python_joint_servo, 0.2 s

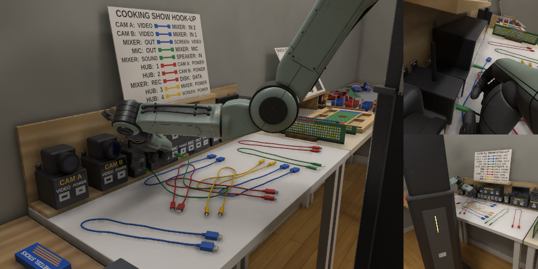R joints 34 21 68 -47 -90 125, 451 -458 56, 15 -39 -91, -87 -48 7, 14, tips 20 33 130, 23 78 131, 8 54 81, -13 50 72. Torso joints 758. Base. Camera 624 500 426, -33 -90 -27, -94 35 -1
arm.servo_j([0.592, 0.375, 1.188, -0.818, -1.569, 2.183])
arm.gripper.move(0.014)
arm.move_thumb(0.020, 0.033, 0.130)
arm.move_index(0.023, 0.078, 0.131)
arm.move_middle(0.008, 0.054, 0.081)
arm.move_ring(-0.013, 0.050, 0.072)
torso.move(0.758)
base.move(0.000, 0.000, 0.000)

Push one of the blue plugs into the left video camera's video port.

arm.servo_j([0.580, 0.339, 1.274, -0.820, -1.613, 2.156])
arm.gripper.move(0.020)
arm.move_thumb(0.022, 0.028, 0.129)
arm.move_index(0.023, 0.082, 0.131)
arm.move_middle(0.008, 0.053, 0.087)
arm.move_ring(-0.013, 0.049, 0.078)
